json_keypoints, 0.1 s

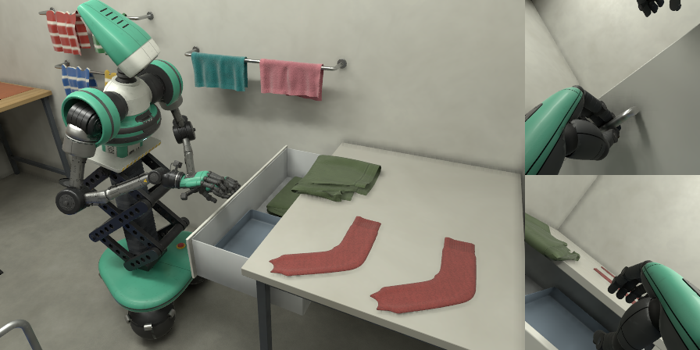R 516 -148 240, 68 14 -72, 70 15 70, 54, tips 15 12 124, 21 81 125, 4 82 125, -13 82 122, -28 84 109. L 474 32 98, 86 -9 -49, -49 5 -87, 0, tips 15 -51 120, 19 -59 125, 5 -55 124, -13 -58 123, -28 -68 109. Base. Camera 1115 -1149 976, -35 79 -50, 92 38 -4
{"right": {"points": [434.1, -165.0, 325.8, 489.7, -153.9, 213.7, 541.9, -142.4, 265.4], "thumb": [15.3, 12.0, 124.0], "index": [21.2, 81.2, 125.1], "middle": [3.9, 81.6, 125.2], "ring": [-13.0, 82.3, 121.9], "little": [-27.9, 84.4, 109.1]}, "left": {"points": [369.9, 43.6, 156.9, 468.7, 32.7, 89.1, 478.5, 31.7, 106.5], "thumb": [14.9, -50.8, 120.3], "index": [19.0, -59.1, 125.3], "middle": [4.7, -54.8, 123.9], "ring": [-12.6, -58.4, 122.6], "little": [-27.5, -67.7, 109.5]}, "base": [0.0, 0.0, 0.000]}

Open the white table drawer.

{"right": {"points": [432.6, -164.7, 326.7, 488.3, -153.7, 214.6, 540.6, -142.2, 266.6], "thumb": [15.5, 11.8, 124.0], "index": [21.2, 80.7, 125.1], "middle": [3.9, 81.1, 125.2], "ring": [-12.9, 82.5, 121.9], "little": [-27.7, 83.9, 109.1]}, "left": {"points": [352.2, 43.5, 149.8, 450.0, 32.3, 80.6, 460.1, 31.2, 97.8], "thumb": [21.0, -80.8, 99.5], "index": [19.9, -34.4, 114.4], "middle": [4.9, -45.8, 119.3], "ring": [-11.5, -49.4, 119.6], "little": [-27.0, -64.5, 109.1]}, "base": [0.2, 0.0, 0.000]}
